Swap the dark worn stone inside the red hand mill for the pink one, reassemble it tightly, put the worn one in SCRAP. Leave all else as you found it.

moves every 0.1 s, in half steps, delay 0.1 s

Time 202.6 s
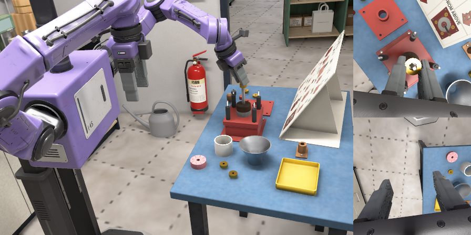C530 R469585441500600500522500597066e414553382 L545623528538591517541500409023e478566587

L500410503500498500500
L498422509500494500500
L492454527500488500500e485490508
L488490550500484500500
L484534573500476500500
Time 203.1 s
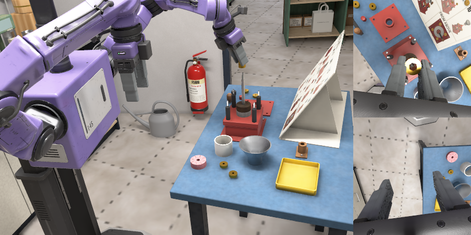C530 R469585440500600500522500597066e414553382 L545607530538591519545500411023e473560586

L481564589500470500500
L477586594500466500500
L476594591500464500500
L477602584502464501500e488544548
L479606579502464501500e493546542
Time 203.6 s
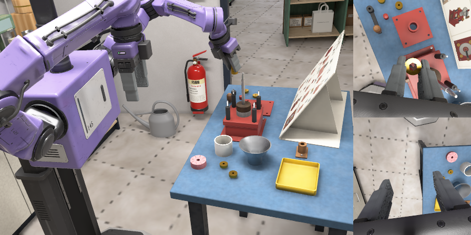C530 R469585441500600500522500597066e414553382 L540622549533591526564499424023e469566597

L479610572502466501500e497548534
L482612566500466500500
L484616555500466500500
L487618542500466500500
L492612525500476500500e524528494
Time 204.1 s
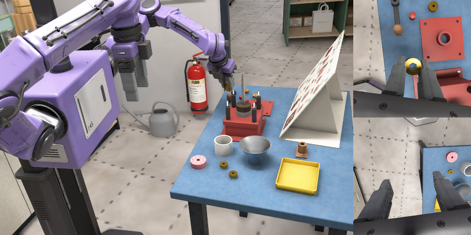C530 R469585441500600500522500597066e414553382 L537647564524591534582500443023e468575605

L496602510500486500500e526530491
L497584503
L497564500
L498544499
L498528499
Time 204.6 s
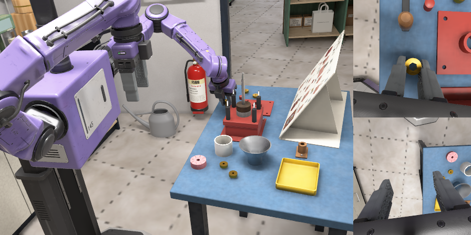C530 R469585441500600500522500597066e414553382 L536667566521591536587500451023e473581603

hold
L500506500
hold
L500500500
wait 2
L500504500
L500508500500500497500
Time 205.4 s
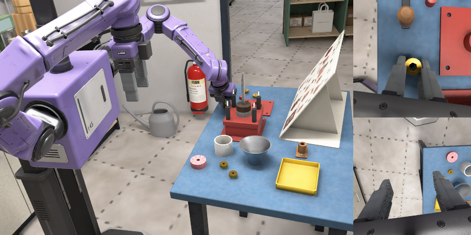C530 R469585441500600500522500597066e414553382 L536669566521591536587500450023e474582602

L500510500
L500500500500500500500
hold
hold
hold
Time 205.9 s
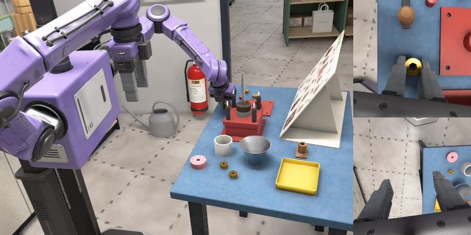C530 R469585441500600500522500597066e414553382 L536669566521591537587500450023e474581602

hold
hold
L500500500500500500517
hold
hold
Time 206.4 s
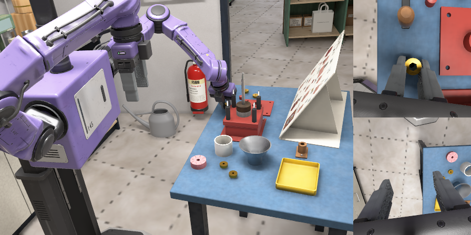C530 R469585441500600500522500597066e414553382 L536669566521591537587500450037e474581602

hold
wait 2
L497480492500500500526
L490460484
L487440478
L486434477
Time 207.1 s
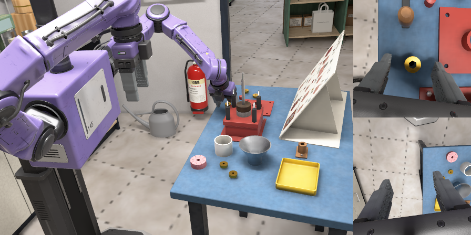C530 R469585441500600500522500597066e414553382 L535667565521591537587499450066e474580602

L490428484e483476504
L495420490500502500500e479478509
L499404492500510500500e473478513
L499390486501520498500e470474511
L498382466503530500500e475468502
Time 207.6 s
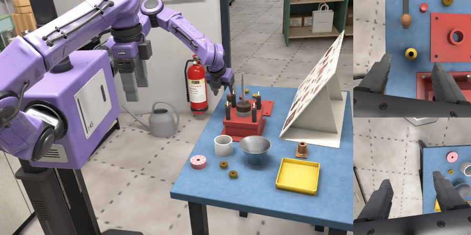C530 R469585441500600500522500597066e414553382 L533650561522591536586499449066e470575603

L495382445503536500500
L493394420503538500500
L493410401501538498500
L495436384501536498500
L500464375501536498500e534464434
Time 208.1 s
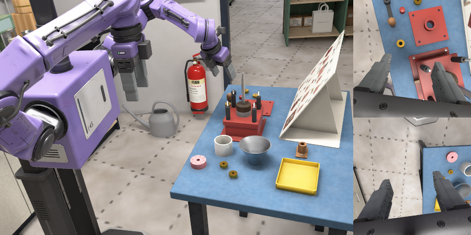C530 R469585441500600500522500597066e414553382 L532626549532590530570499429066e466566600

L511506384501536498500
L523544403500534500500
L537580439500532500500
L548600473498530499500
L548604500498522499500e539560504
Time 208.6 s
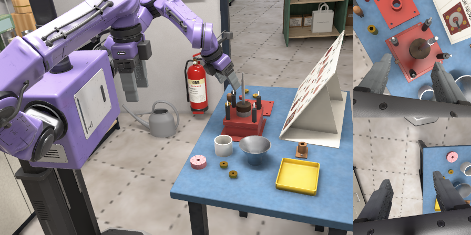C530 R469585440500600500522500597066e414553382 L535628526539589523549500413066e475563587

L545598513e532556506
L538582517e526548504
L529566515
L519542511
hold
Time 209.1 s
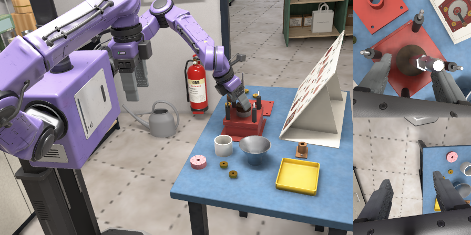C530 R469585441500600500522500597066e414553382 L544647527541589518541500409066e482573587

hold
hold
hold
L500500500500500500460
L500500500500500500460
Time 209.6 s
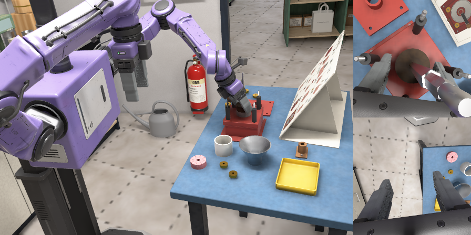C530 R469585441500600500522500597066e414553382 L545649528541589518541500409066e483574587

L500500500500500500460
L500500500500500500490
L500500500500500500490
L500500500500500500490
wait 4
L500484500
L500464500
L500434500
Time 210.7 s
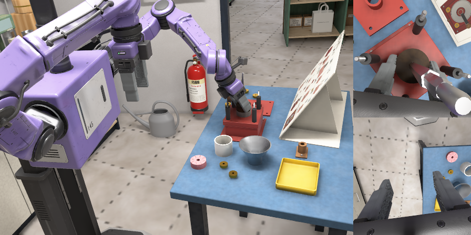C530 R469585441500600500522500597066e414553382 L545648528541589518541500409050e483574587

L498414499
L498400499e478468504
L500396500e479470503
L500396500e480472501
L500396500
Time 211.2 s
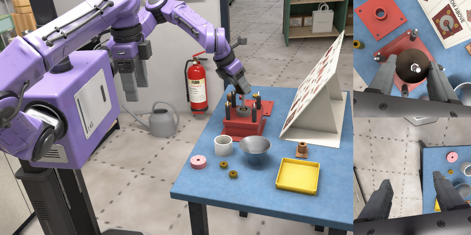C530 R469585441500600500522500597066e414553382 L545629528541589518541499409050e479568588

L500400500
L500406497500502500500
L507430480500508500500
L517456456500516500500
L532492424501524498500
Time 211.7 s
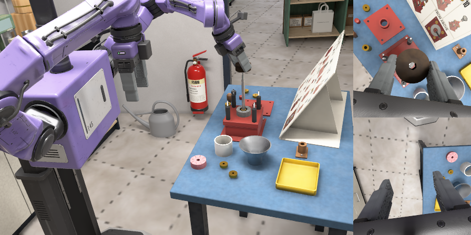C530 R469585441500600500522500597066e414553382 L546610526542589517538499408050e475561586

L543520396498532499500e547518437
L549542380498538499500e555530428
L550554376498540499500e556540424
L547562376498542499500e551544423
L544566379498542499500e547550422
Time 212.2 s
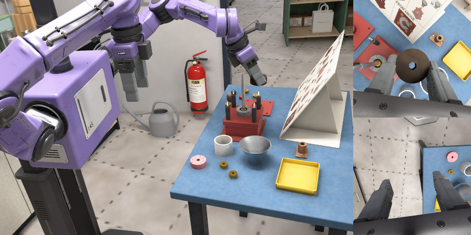C530 R469585441500600500522500597066e414553382 L555616503544589506514500401050e484564572

L544570382498542499500e543556421
L543574384498542499500e538560417
L543578386500542497500e534568415
L542582388500542497500
L541588392497542497500
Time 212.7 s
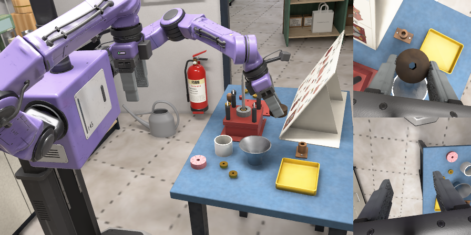C530 R469585441500600500522500597066e414553382 L565631478544590493483500401050e493576554

L538592395497540497500
L533600404497540497500
L528604416500540497500
L522600442500532497500
L513586466498524499500
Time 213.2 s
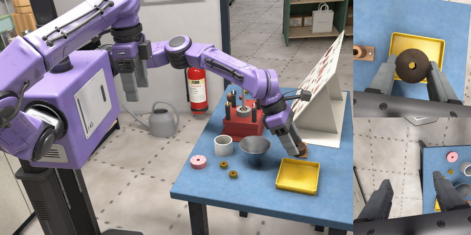C530 R469585441500600500522500597066e414553382 L572652457539589479455499411050e495594533

L506556487
hold
hold
hold
hold
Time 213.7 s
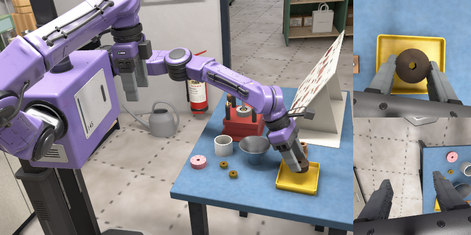C530 R469585441500600500522500597066e414553382 L573661454538589475448499415050e493602526

L498512499500506500500
L498524499500512500500
L497538497500514500500
L498542499
L498538499
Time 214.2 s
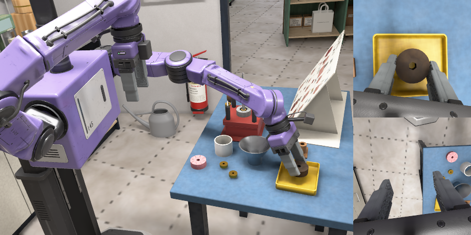C530 R469585441500600500522500597066e414553382 L573666454536589473443499418050e493604526

L500528500
L500514500
hold
L500502500
hold
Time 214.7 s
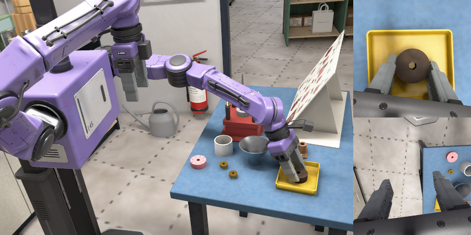C530 R469585441500600500522500597066e414553382 L573670454537589473442499418050e492607525

hold
L500502500500500500516
hold
hold
hold
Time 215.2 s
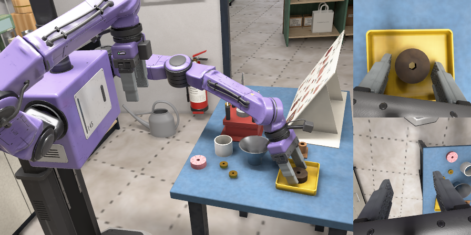C530 R469585441500600500522500597066e414553382 L573671453537589473442499418066e492608525

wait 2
L492480506e512486526
L484458512e519468551
L473432519e523450571
L465420525500498500500
L449416528500488500500
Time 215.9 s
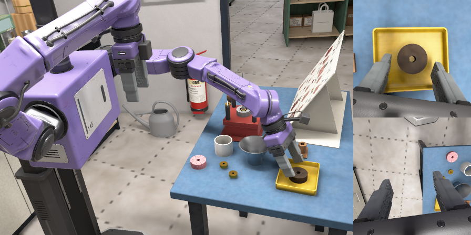C530 R469585441500600500522500597066e414553382 L570663456537589473442499418066e495603532

L433420532500474500500
L410434533502462501500
L395450536502456501500e487414552
L382468535502454501500e481422540
L376480535502452501500e478428526
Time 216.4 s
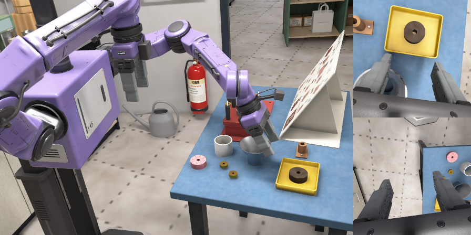C530 R469585441500600500522500597066e414553382 L553648463542589482462499408066e495585546

L375490534502452501500
L373498533502452501500
L373504533502452501500
L372510531502452501500e464438474
L373516533502452501500e462444467
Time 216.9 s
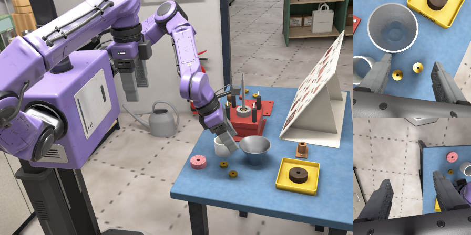C530 R469585441500600500522500597066e414553382 L526647470546589497496499400066e489569549

L372522531500452503500e462450459
L376530533500452503500e460454452
L385538532502454501500e462464446
L413548530502460501500
L444548525502468501500
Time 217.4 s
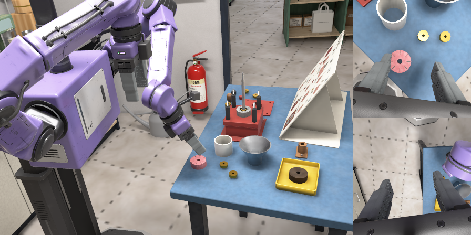C530 R469585441500600500522500597066e414553382 L500652477544589513531499405066e481558541

L473536516502480501500
hold
hold
hold
L506516500
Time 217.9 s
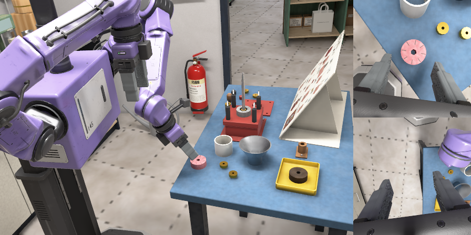C530 R469585441500600500522500597066e414553382 L494658479542589519542499409066e479557535

L514532502
L523552507
L526560510e525536493
L525556511
L521546510
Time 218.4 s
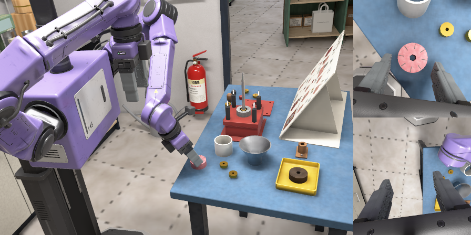C530 R469585441500600500522500597066e414553382 L498667480542589519541500409066e481561533

L513528506
hold
hold
hold
L500498500500500500460
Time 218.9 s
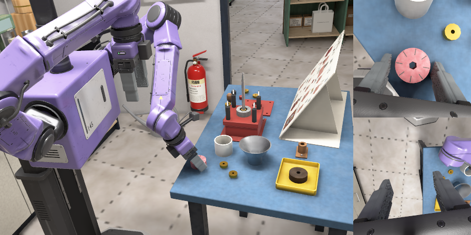C530 R469585441500600500522500597066e414553382 L500672481542589519541500409066e484565532

L500500500500500500460
L500500500500500500460
L500500500500500500490
L500500500500500500490
L500500500500500500490
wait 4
L500478500
L502452501
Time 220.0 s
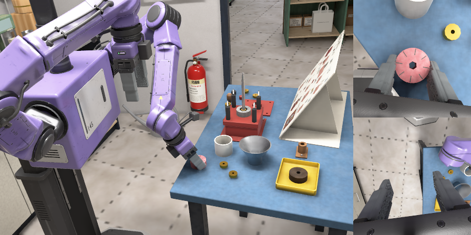C530 R469585441500600500522500597066e414553382 L500671481542589519541500409050e484565532

L511418512e485458548
L520396526e482452569
L535386542e482452588
L549388551500498500500e478458595
L557394560e478468598
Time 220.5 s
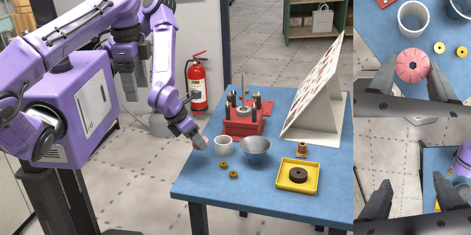C530 R469585441500600500522500597066e414553382 L504652486542589518541499409050e481557543

L563398565e477478597
L566400568501498498500e478486592
L569404570
L572408573
L572412576
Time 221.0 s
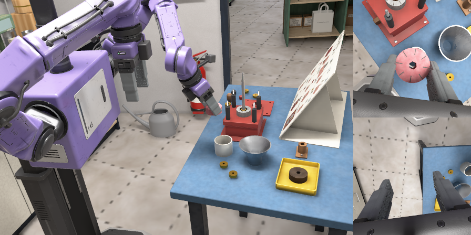C530 R469585441500600500522500597066e414553382 L518631500542589518542499409050e476552564

L575416579
L575420579501498498500e486512559
L578424581e491516553
L578432581e495518546
L572450576500498500500e498518536
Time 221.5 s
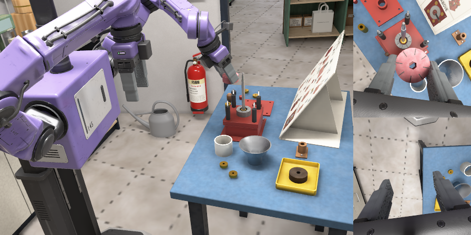C530 R469585441500600500522500597066e414553382 L535613517542589519543499410050e472554579

L561472564e502520525
L541504541e505520518
L521526521
L508528507
L500516500
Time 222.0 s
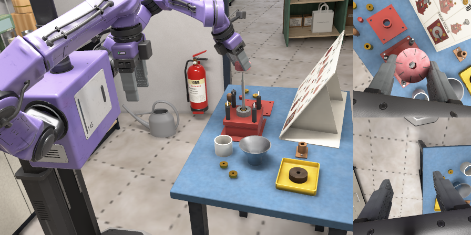C530 R469585441500600500522500597066e414553382 L545611528541589519544499410050e473558585

hold
hold
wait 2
L498502499500502500500
L498504499501506498500
L497508500
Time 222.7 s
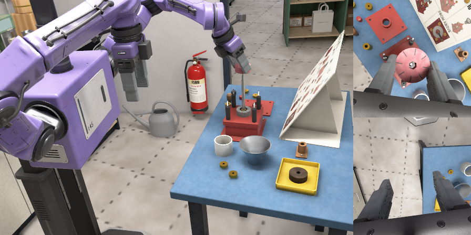C530 R469585441500600500522500597066e414553382 L545612527542589519543499410050e473559585

L497510500
L500512500
L500514500
L500514500
L500512500
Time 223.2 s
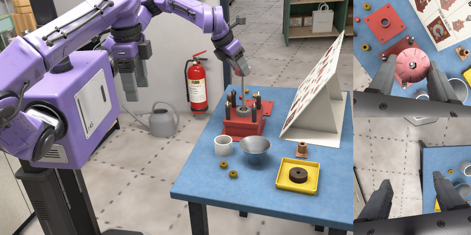C530 R469585441500600500522500597066e414553382 L545615527543589519541499409050e473560586

L500512500
L500512500
L499514502
L499512502
L500512500
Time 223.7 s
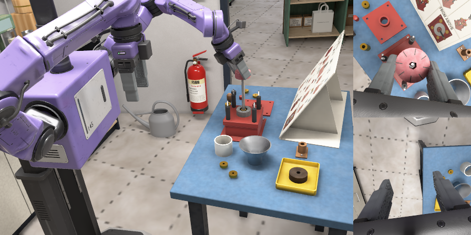C530 R469585441500600500522500597066e414553382 L545618527543589519541499409050e474560586

L500512500
L498512499
L498514499
L498514499
L500512500
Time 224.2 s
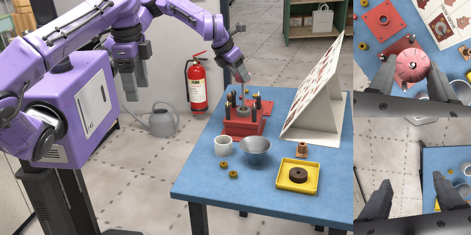C530 R469585441500600500522500597066e414553382 L545621527543589519541499409050e474561586

L500508500
hold
hold
hold
L500518500
L500540500e513518503
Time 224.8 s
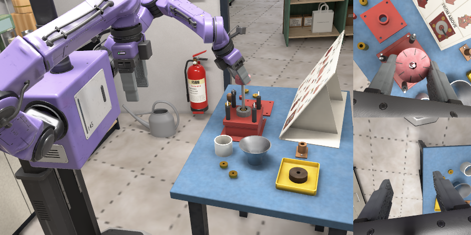C530 R469585441500600500522500597066e414553382 L545623527543589519541499409050e475562586

L500566500
L500582500
L500590500
L497590500
L497576500e521528497
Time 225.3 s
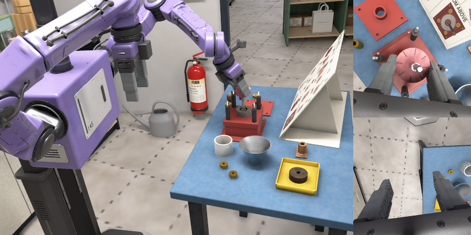C530 R469585441500600500522500597066e414553382 L545636527542589519541499409050e478566586

L497562500
L500542500
L500528500
hold
L498504499
